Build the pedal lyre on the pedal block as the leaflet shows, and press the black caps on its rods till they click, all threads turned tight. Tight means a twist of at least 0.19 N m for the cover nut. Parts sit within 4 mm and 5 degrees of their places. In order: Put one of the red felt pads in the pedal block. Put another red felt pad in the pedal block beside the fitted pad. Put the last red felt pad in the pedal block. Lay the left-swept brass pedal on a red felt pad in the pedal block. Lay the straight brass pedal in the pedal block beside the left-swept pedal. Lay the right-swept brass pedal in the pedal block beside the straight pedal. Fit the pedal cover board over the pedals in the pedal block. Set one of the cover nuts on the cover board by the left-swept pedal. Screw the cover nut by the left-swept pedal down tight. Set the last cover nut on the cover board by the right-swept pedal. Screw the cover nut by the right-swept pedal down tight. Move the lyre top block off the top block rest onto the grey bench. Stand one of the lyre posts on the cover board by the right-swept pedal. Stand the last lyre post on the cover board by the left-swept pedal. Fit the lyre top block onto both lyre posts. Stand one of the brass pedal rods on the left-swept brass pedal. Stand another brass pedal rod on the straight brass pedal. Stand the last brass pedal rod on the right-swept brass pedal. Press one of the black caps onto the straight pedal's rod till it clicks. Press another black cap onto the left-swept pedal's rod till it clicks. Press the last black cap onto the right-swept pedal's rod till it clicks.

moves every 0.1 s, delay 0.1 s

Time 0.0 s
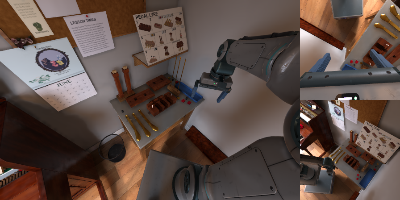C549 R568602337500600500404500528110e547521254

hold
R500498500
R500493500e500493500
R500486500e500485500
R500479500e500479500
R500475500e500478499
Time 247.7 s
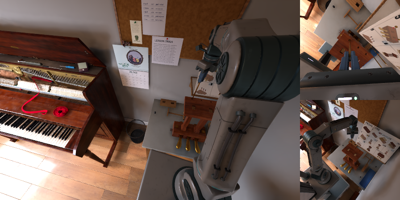C549 R571602369500600500584500554005e544528287

hold
hold
R500499500
R500501500
R500508500
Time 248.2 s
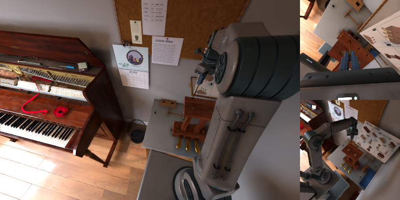C549 R571605369500600500584500554005e544528287

R500517500
R500530500
R500539500
R500544499
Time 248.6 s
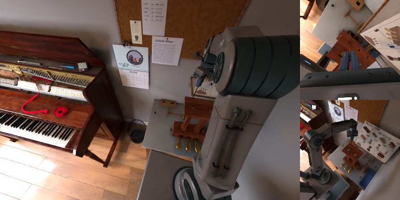C549 R571612369500600500584500554005e544529289

R500542499
R500532499
R500521500
R500510500
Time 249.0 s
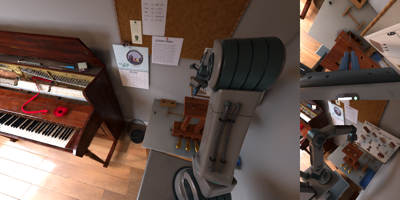C549 R571629369500600500584500554005e543531295

hold
hold
hold
hold
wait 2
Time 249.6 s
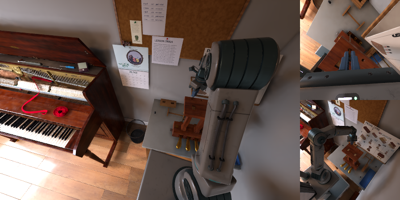C549 R571632369500600500584500554005e543532296

R500500500
R500502500
R500505500
R500506500
R500505500
R500505500
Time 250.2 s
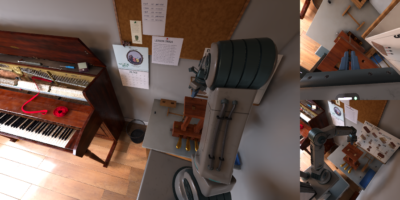C549 R571633369500600500584500554005e543532297

R500505499
R500506499
R501506500
R501505500
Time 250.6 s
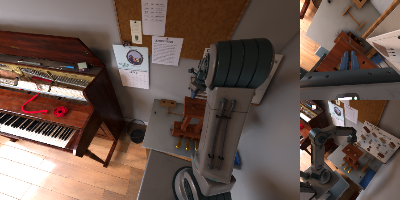C549 R571636369500600500584500554005e543533298

R500504500
R500500500
hold
hold
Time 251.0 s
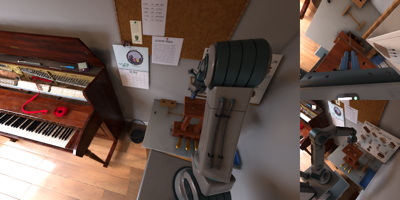C549 R571636369500600500584500554005e543533299

hold
hold
hold
R500500500500500500515
hold
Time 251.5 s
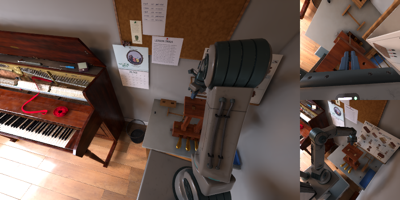C549 R571636369500600500584500554005e543533299

hold
hold
hold
hold
R500491500
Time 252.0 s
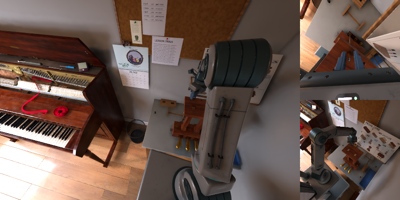C549 R571636369500600500584500554020e543533299

R500482500
R501474499
R504473498
R517477496501500501500
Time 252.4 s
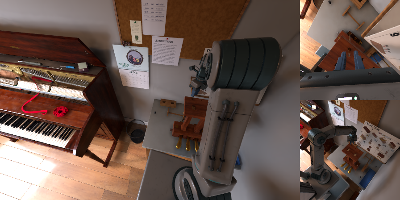C549 R572629369500600500584500554020e543532296

R533485491502500502503
R547494488503500502500
R552503486503500502500
R552507486
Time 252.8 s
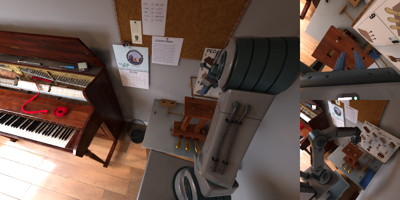C549 R586624366498600503584500554023e548530292

R552506486502501501504
R553503486503501501500
R553501485503500502500
R553500485502500502500
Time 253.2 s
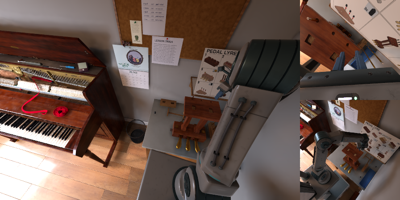C549 R608626360496600507584500554027e556532294

R553499486503500501500
R551500486503500501500
R547501487503500501503
R534507491502500501500
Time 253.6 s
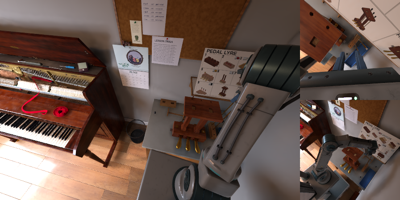C549 R629626354493599510584500554029e567535297

R520510495
R507508498501500500500
hold
hold
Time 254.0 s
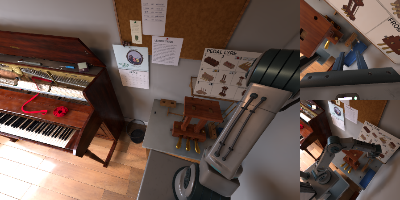C549 R637629352492599512584500554030e573538299

R500499500
R500501500
R501507502
R501514503499500500500
R501519504
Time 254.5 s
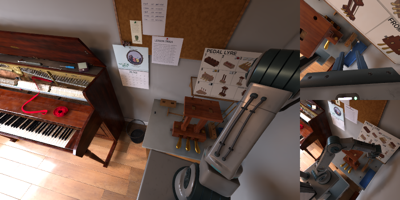C549 R637630352492599512584500554030e574539299

R501522504499500500500
R501522502
R500520501
R500516500
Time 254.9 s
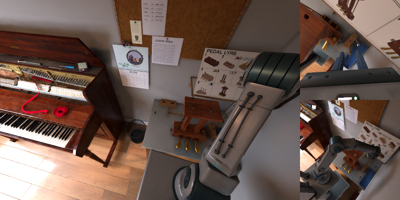C549 R637638354492599511584501554030e576542303

R500511500
R500506500
hold
hold
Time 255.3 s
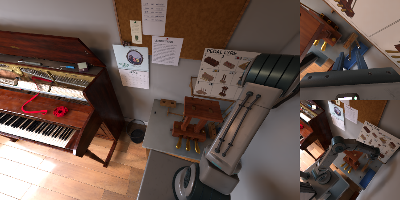C549 R637643354492599511584501554030e577543305

hold
R500500500500500500470
hold
hold
hold
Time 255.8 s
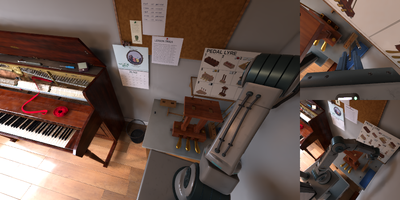C549 R637643354492599511584501554005e577543305

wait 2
R500492500
R500483500
R500475500
R500471500
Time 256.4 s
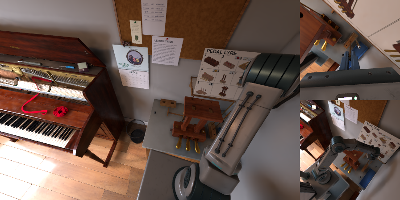C549 R637640354492599511584501554005e576542304

R499468501
R497466501499500499500
R491459502
R485454502498501498500
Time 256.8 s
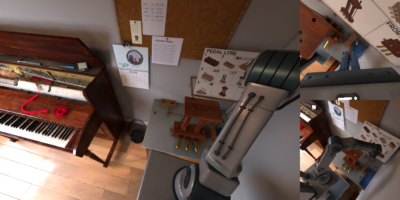C549 R637628354493599510584501554005e573539300

R480450503498502497500
R478449504498502497500
R478449505499502497500
R478449505500502496500
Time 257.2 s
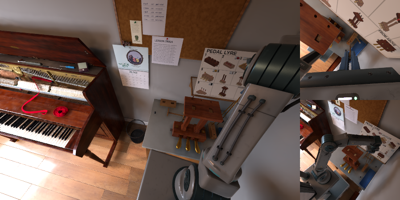C549 R629608355496600508585499552005e566533294

R478449504501502495500
R478449504501501495500
R479449505502501495500
R479449506504501494500
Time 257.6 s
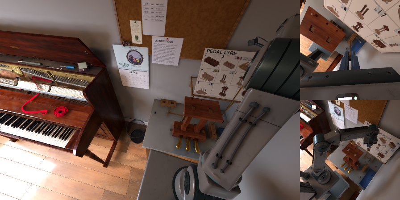C549 R620587357503600508586493550005e559529287

R478449505505501494500
R477449505505501494500
R476451506505502496500
R472453507505502498500
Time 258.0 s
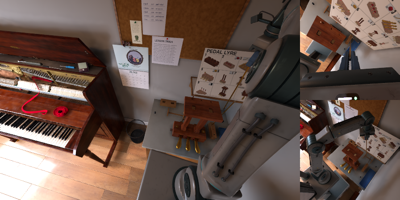C549 R611566359512598514586483548005e554526281

R466459507503503503500
R461467507501504509500
R464482506498505512500
R471494505497504512500
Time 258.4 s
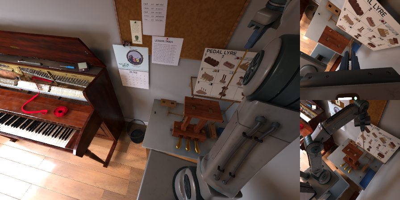C549 R595547362506598517590487542005e552526282

R481502502497503510500
R489505501498502507500
R495505501
hold
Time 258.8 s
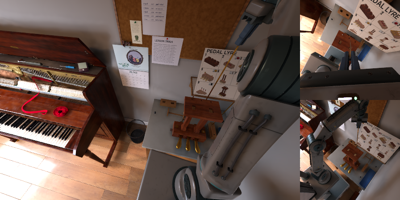C549 R588548363495599513592500539005e553527284

hold
hold
hold
hold
R499502504
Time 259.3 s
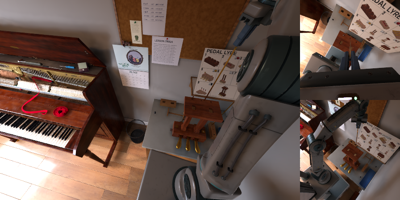C549 R588548363495599513592500539005e553527284

R498504508
R497505510
R497504509
R498502505
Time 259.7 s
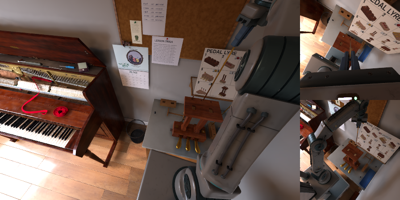C549 R587550366495599513592500539005e553528287

R499501502
hold
hold
hold
R500502500
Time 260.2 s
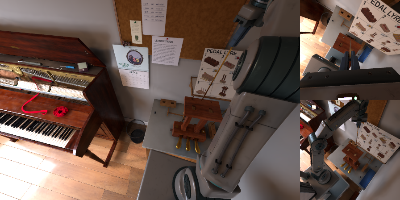C549 R586551367495599513592500539005e553528287

R500504500
R500506500
R500506500
R500505500
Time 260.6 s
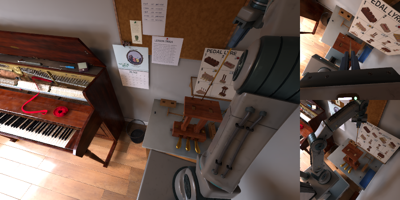C549 R586552367495599513592500539005e552528286

R500504500
hold
hold
hold
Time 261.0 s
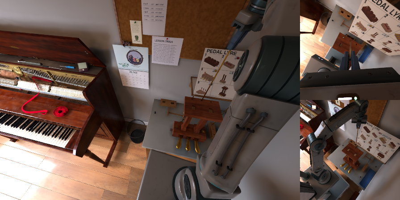C549 R586554367494599513592500539005e552527286

hold
R500509499
R500520499
R500534499
R500543500
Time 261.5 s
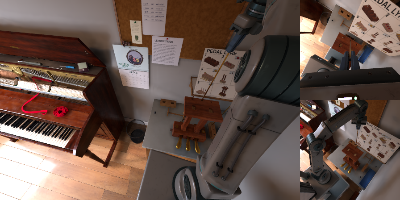C549 R586558367495599513592500539005e551527284

R500550500
R500552499
R500553499
R499553499
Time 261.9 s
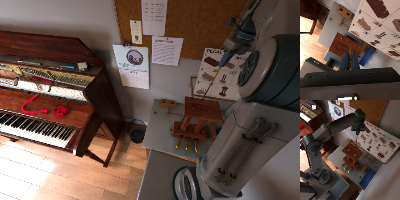C549 R586580367495599514592500539005e550525280

R499551499
R500546499
R500535499
R500524499
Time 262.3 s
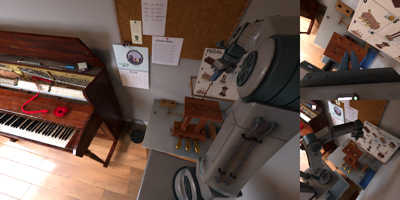C549 R586599366495599514592500539005e550526281

R500512500
hold
hold
hold
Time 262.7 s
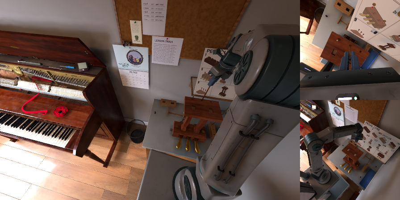C549 R586605366495599513592500539005e550526282

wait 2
R500507499
R500517499
R500531500
R500540500
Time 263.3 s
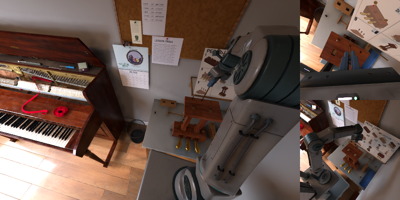C549 R586608366495599514592500539005e550526283

R500545499
R500542499
R500533499
R500522500
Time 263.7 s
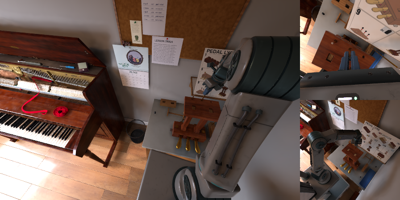C549 R586626366495599514592500539005e551529289

R500510499
R500502500
hold
hold
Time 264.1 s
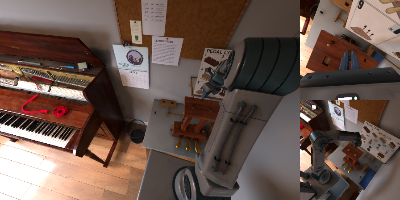C549 R586631366495599514592500539005e551530292

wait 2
R500500500
R500502500
R500504500
R500506499
R500506499
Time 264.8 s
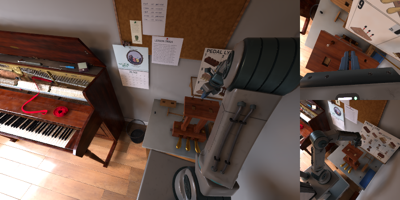C549 R586632366495599513592500539005e551530292

R500506500
R500505500
R500505500
R500505500
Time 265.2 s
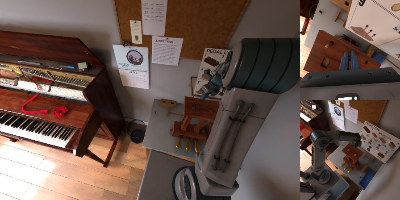C549 R586635366495599513592500539005e551531294

R500505500
R501504500
R500500500
hold
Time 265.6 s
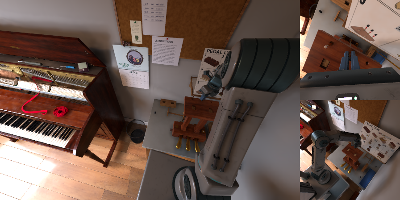C549 R586636366495599513592500539005e552531294

R500500500
hold
hold
hold
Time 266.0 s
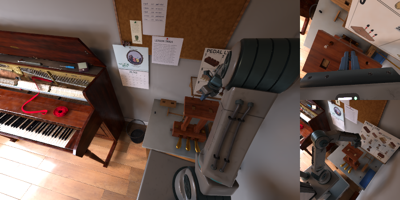C549 R586636366495599514592500539005e551531294

R500500500500500500515
hold
hold
hold
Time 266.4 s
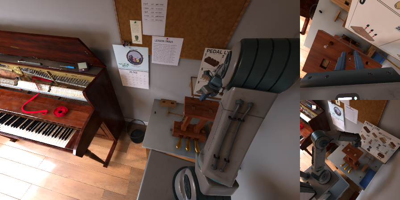C549 R586636366494599513592500539020e551531294

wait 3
R500492500
R500483500
R500475500
R503474499
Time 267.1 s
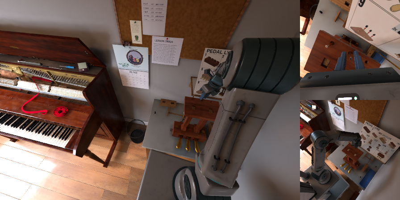C549 R586633366495599514592500539020e551530292

R515477499500503500500
R530483498500506500503
R544494497500508500500
R550503497500509500503
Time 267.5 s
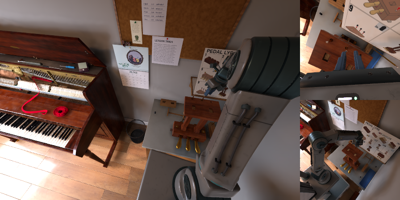C549 R592623366495599514594500535023e552529290

R553507496500510500500
R554505496500511499503
R554502495500511499500
R553500496501510500500
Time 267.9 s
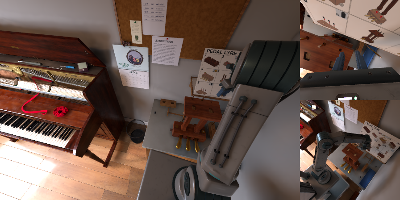C549 R613625364497599514598500522029e559533296

R551500496501510500500
R547502496501509500500
R533507498500506499500
R519510499500503499500
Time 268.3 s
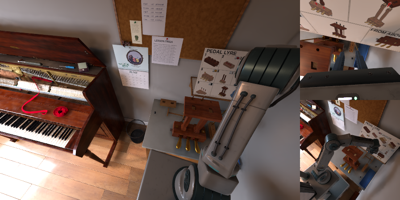C549 R634625363499599515600500507029e569539302

R507508500
hold
hold
hold
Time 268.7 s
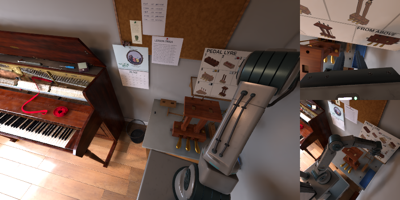C549 R639628363500599515600499505029e572541305

R499507501
R499514501
R499521501
R500522500501500500500
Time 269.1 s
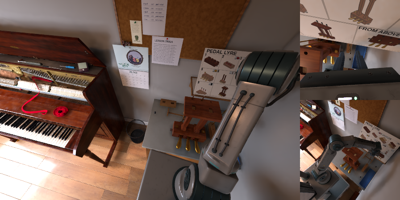C549 R639632363500599515600499505029e572542305

R500522500
R501520500
R500516501
R500511500
